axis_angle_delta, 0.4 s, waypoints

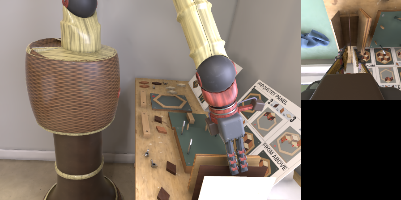R 592 -461 163, 42 4 -91, -10 100 0, 22. Base. Camera 326 -933 556, 3 90 -43, 99 2 10

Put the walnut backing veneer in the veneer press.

position: 0.8 0.1 -1.9; rotation: -0.41 -0.89 -0.19 0.3
base: 0.0 0.0 0.0
